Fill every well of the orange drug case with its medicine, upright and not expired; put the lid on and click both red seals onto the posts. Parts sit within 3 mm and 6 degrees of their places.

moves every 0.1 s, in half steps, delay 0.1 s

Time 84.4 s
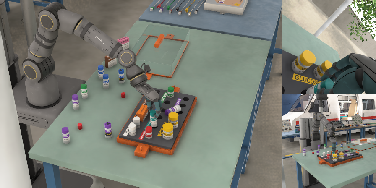C536 R510759581510599488563484424015t512524604i519549605m503553605e419690636

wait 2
R500500500
R503502501504500505500i498489496m501492497
R504504500507500508500
R505508502510500509500
R504510500509500507500
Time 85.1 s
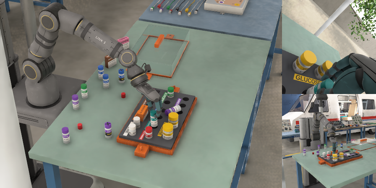C536 R511759582508599490564488424015t512524604i518549605m503553605e421691634

R503510501
R502512499
R500514500501500502500
R499516498
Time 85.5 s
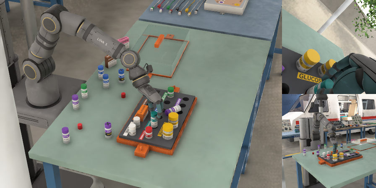C536 R511761582506600494564492424015t512524604i518549605m503553605e422692633

R500516500
R500516500
R500514500
R499514498
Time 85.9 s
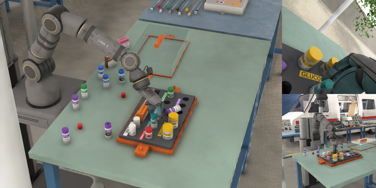C536 R511764582505600494564492423015t512524604i518549605m503553605e422692633

R499514498
R499516498
R500514500
R500510500
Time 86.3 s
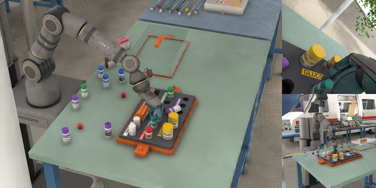C536 R511766582505600494564492424015t512524604i518549605m503553605e423693633

hold
hold
Rt501518494i499490496
Rt501509498i500495499m501496499
Rt500499500i501500500m500500501
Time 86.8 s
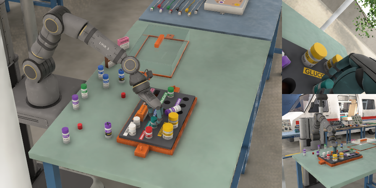C536 R511767582505600493564492424015t512524604i518550605m503554605e423693633

Ri500501500m500501500
Rt500498500i499501500m500502500
Rt500498500i499502500m500502499
R501498497t500497500i500503500m500503500
R499480498t500492500i500513499m500508500
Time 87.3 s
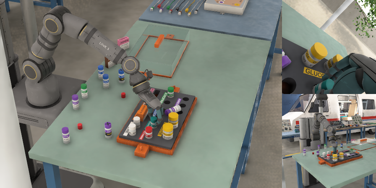C536 R511767582505600494564492424020t512521605i517552606m503556605e423693633

R495460498t500491500i500515499m500510500
R470440495500502500500i500512500
R437434488503504501500i500505500
R399444483503506501500t501499500
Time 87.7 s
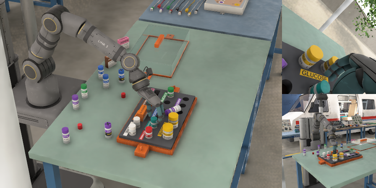C536 R509761582505600493564492423040t512513605i518566605m503566605e419691634

R372464479503508503500
R356482477503508503500
R351492474503510503500
R351498474505510502500
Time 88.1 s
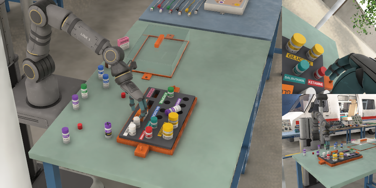C536 R489755579504600495561494421041t513512605i518566605m503566605e405686641

R351500474504510505500
R351500474506510504500
R349500475504510505500
R351502476505510502500
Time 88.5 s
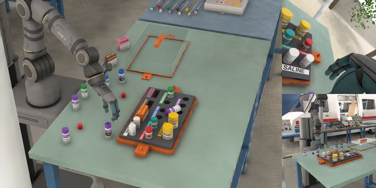C536 R465755575502600497556496417041t513512605i518566605m503566605e393685650

R351504476503510503500e450508547
R360512477503510503500
R371520477503508503500
R404530484503506503500
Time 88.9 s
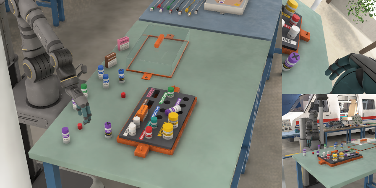C536 R442756571501600499552498414041t513512605i518566605m503566605e386686657

R437534488
R470526495
R488516496
hold
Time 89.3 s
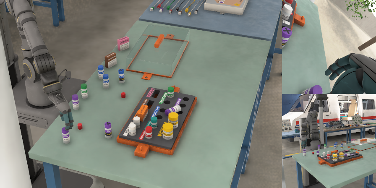C536 R432761569501600500550500413041t513512605i518566605m503566605e384686657

R499502498
hold
hold
R502514499t500506500i500495500m500495500
R502530499
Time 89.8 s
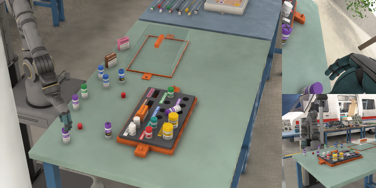C536 R431761569500600500550500413041t513512605i518566605m503566605e384686657

R502540499i500495500m500495500
R499540498t500505500i500495500m500495500
R500528500t500504500i500495500m500495500
Rt500504500i500495500m500495500
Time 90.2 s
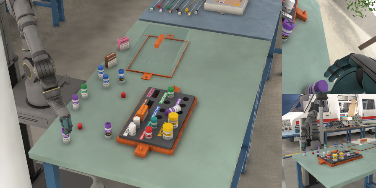C536 R431767569500600500550500413028t513519605i518560605m503560605e386686654

Rt500505500i500495500m500495500
Rt500505500i500495500m500495500
Rt500505500i500495500m500495500
Rt500500499i500501500m500497500
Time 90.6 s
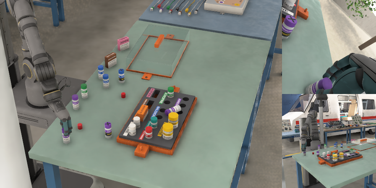C536 R431768569500600500550500413020t513522605i518555606m503554606e386686654

Rt500508498i500496499m500498499
Rt501516495i500491497m501496498
hold
Rm501495498
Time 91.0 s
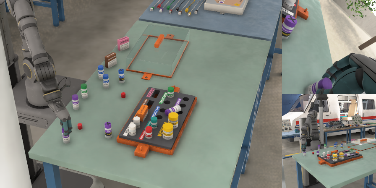C536 R431768569500600500550500413017t513524604i518554605m503554606e386686654

R501500497i499491497
Rm500494498
R501490497t501515496i499490497
R502472499
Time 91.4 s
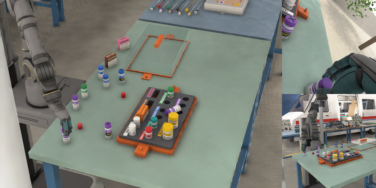C536 R431768569500600500550500413017t513524604i518553605m504554605e386686654

R502444499
R502412499t501516495m500494497
R517396504500498500500
R543392516500492500500i499489497
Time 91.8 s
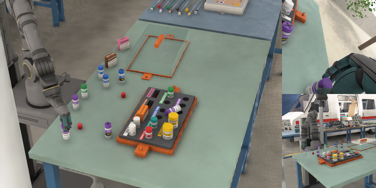C536 R431759569500600500550500413017t513524604i518553605m503554605e383687658

R576412530501486502500t502517495
R607444542501480502500i499489496m501494498
R624472548500478500500
R632490552502476499500t502519494i499488496m501493498
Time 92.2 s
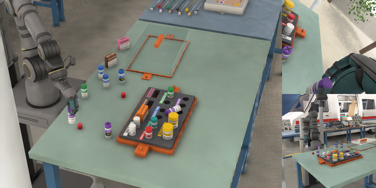C536 R443746574499600500556500417017t513524604i518553605m503554605e384687658

R635498555502476499500i499488496
R635500555502474499500m500493497
R637500554499474498500
R637500554499474498500
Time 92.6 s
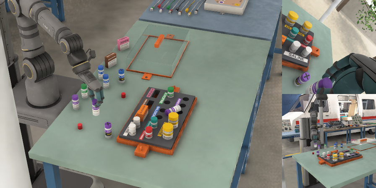C536 R464745582499600500567501426016t513524604i518553605m503554605e390685653

R637500554499474498500
R636500557499474498500
R635500555501474497500
R635500555501474497500
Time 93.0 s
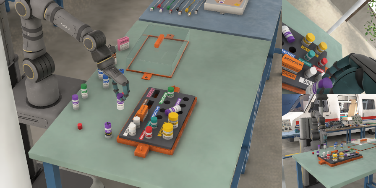C536 R485745591499600499577500436016t513524604i518553605m503553605e400685646

R635500555502476499500
R635502555500476500500
R635500555499476498500
R635500555499474498500
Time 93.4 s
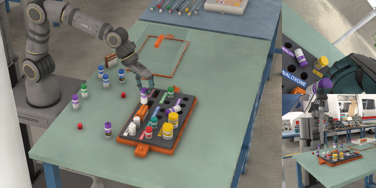C536 R507745600499600500585501447016t513524604i518553605m503553605e413688639

R635502555499474498500
R634510553499474498500
R619528548499478498500
R596554538501482497500
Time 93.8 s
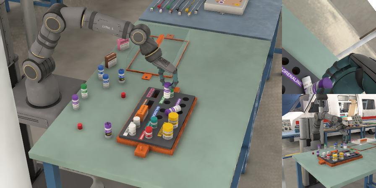C536 R528746609500600500591500459016t513524604i518553605m503553605e429695635

R563568525501488497500
R535568512
R515550505
R503530501
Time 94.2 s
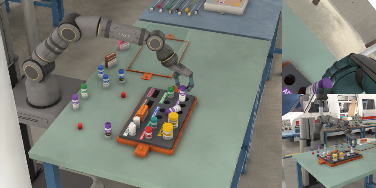C536 R539756613500600500594500465016t513524604i518553605m503553605e436701633

hold
hold
hold
R499498498
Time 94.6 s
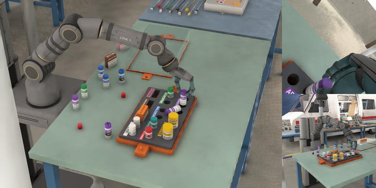C536 R539758613501600500594499465016t513524604i518553605m503553605e436701633

hold
hold
R499498498
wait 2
R497500499
R496506500499500498500
R496510500
R497514499
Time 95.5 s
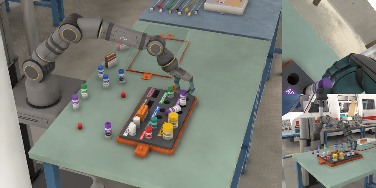C536 R538759613501600500594499465016t513524604i518553605m503553605e436701633

R498514501
R500516500
R500516500
R500516500
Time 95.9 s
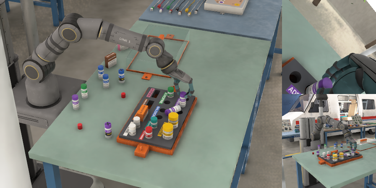C536 R538761613502600500594498466016t513524604i518553605m503553605e436701633

R499514498
R499514498
R499514498
R499516498
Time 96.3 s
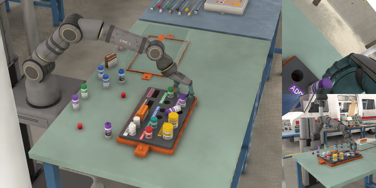C536 R538764613501600500594499466016t513524604i518553605m503553605e436701633

R500514500
R500512500
hold
R499504498
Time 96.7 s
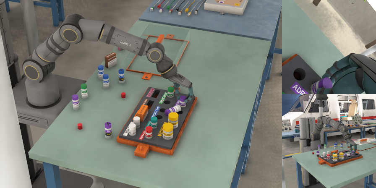C536 R538766613502600500594498465016t513524604i518553605m503553605e437701633

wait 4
R500502500
hold
hold
Rt502514496i499490497m501495498
Rt501505499i500497499m500498499
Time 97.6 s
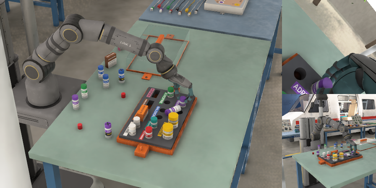C536 R538766613502600500594498465016t513524605i518553605m503553605e437701633

Rt500499500i500501500m500501500
Rt500499500i500501500m500501500
Rt500498500i500502500m500502500
R499498498t500498500i500502500m500502500
R499484498t500495500i500506500m500506500
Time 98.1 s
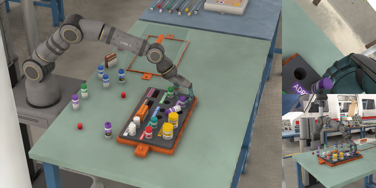C536 R538766613502600500594498465021t513522605i518555605m503555605e437701633

R499468496501500497500t500492500i500508500m500508500
R493458492505508496500t500494500
R488460485510516492500
R481472478515526488500
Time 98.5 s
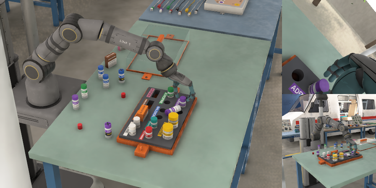C536 R538762613503600501593498464035t513515605i518563606m503563605e435700634

R476484471518532485500
R471492469519536482500
R470496467520538479500
R468498467517538478500
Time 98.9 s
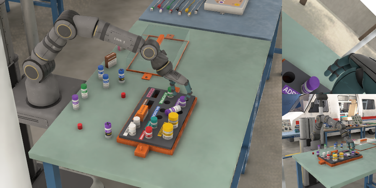C536 R534759609512599509585494448036t513515605i518564606m503564605e430696635

R468500467517538476500
R469500469517538476500
R469500469515538477500
R471500470513536478500
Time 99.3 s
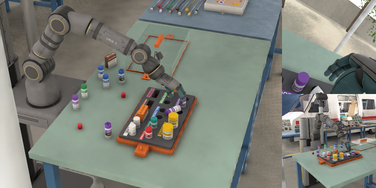C536 R530759604527595514572490431036t513515605i518564606m503564605e426693637

R475500473511532479500
R479502478508526482500
R485500484506518487500
R490500491502510493500
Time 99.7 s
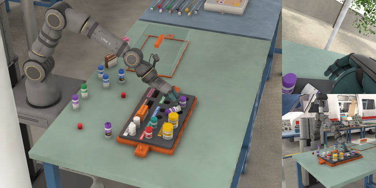C536 R526759600540591514557487419036t513515605i518564606m503564605e423691641

R496500495
R499500496499502498500
hold
hold
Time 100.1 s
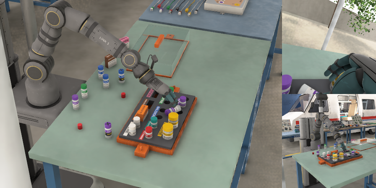C536 R526759599542590513554486417036t513515605i518564606m503564605e423691642

R500500500
hold
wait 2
R500516500
R502530499
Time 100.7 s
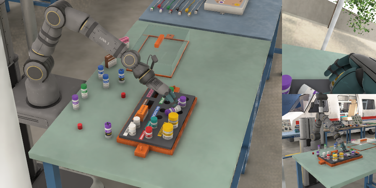C536 R526759600543590513554486417036t513515605i518564606m503564605e423691642

R502544499
R502548499502500499500
R499548498
R499542498
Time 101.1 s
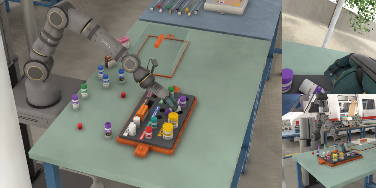C536 R526766600543589513554486417036t513515605i518564606m503564605e427693643

R499528498
hold
hold
hold
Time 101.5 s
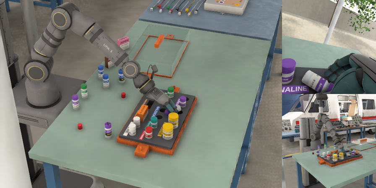C536 R526770600543589513554486417036t513515605i518564606m503564605e429694644

Rm501500500
hold
Rt500506500i500494500m500495500
R500500500
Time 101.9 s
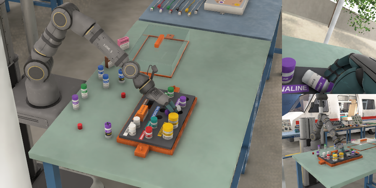C536 R526770600543589513554486417035t513515605i518563606m504563605e429694644

Ri500494500m500495500
Rt499505500i500494500m500495500
Rt499505500i500494500m500495500
Rt500505500i500494500m500495500
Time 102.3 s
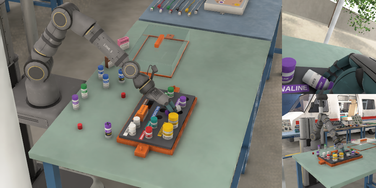C536 R526770600543589513554486417022t513522605i518556606m503556605e429694644

Rt500500499i500499500m500495500
Rt500505498i499495498m500499499
Rt501513496i499491497m500497498
Rt502521494i499488496m500496498
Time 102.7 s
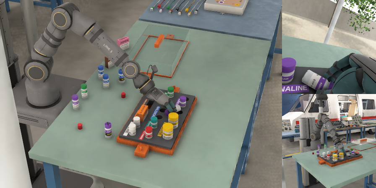C536 R526770600543589513554486417020t512522604i518554605m503555605e429694644

Rt502521494i500487496m500495498
hold
Rt502519494m500494498
hold
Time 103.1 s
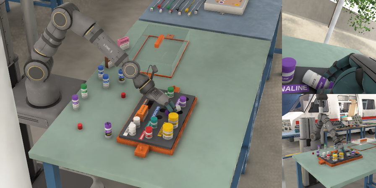C536 R526770600543589513554486417018t513523604i519554606m503555605e429694644

hold
R499480498
R500458500498500501500
R503426503496498506500
R507406506492494514500
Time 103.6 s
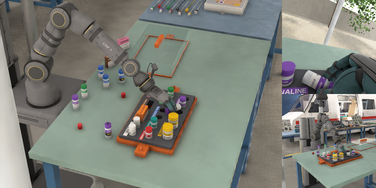C536 R526766600542590513554486417018t513523604i519554606m503555605e426693643

R514406514487490522500
R519420521482486531500
R521444526478482537500
R522460528475482540500
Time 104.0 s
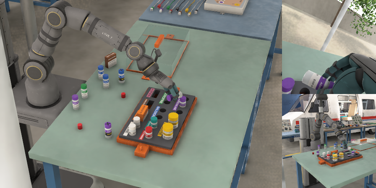C536 R528752602528596507562487422018t513523604i519554606m503555605e425692642

R522474528472480539500
R522480530471480537500
R522486528469480536500
R522490528468480534500
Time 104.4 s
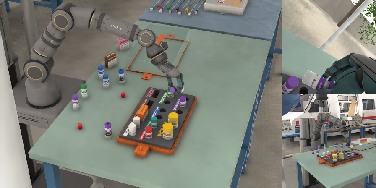C536 R531749607508600494572490431018t513523604i519554606m503555605e430695643

R522494528468480534500
R522496528466480533500
R520498531465480531500e542532514
R520500529465480531500e538532515
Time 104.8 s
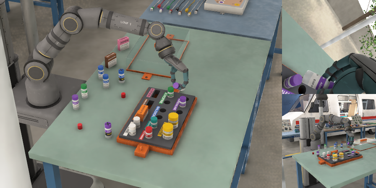C536 R534748611491596475581492441018t513523604i519554606m503555605e437700646

R520500531464480529500
R520502529463480527500
R518504530461478526500
R517506528460478524500
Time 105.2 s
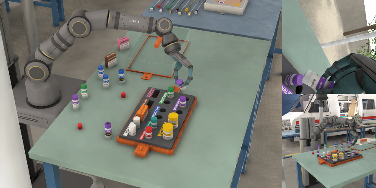C536 R536748615481587455588495452018t513523604i519554606m503555605e443705649

R517508528460478524500
R518510530459478522500
R516514530459478522500
R515514528459478520500
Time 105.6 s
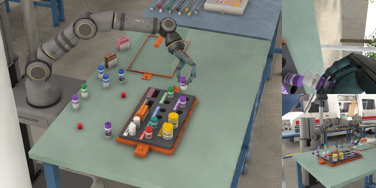C536 R539749619477572435593497464018t513523604i519554606m503555605e446709654

R515518527458478519500
R515526527457478517500
R515538527460478513500
R511550524464480512500
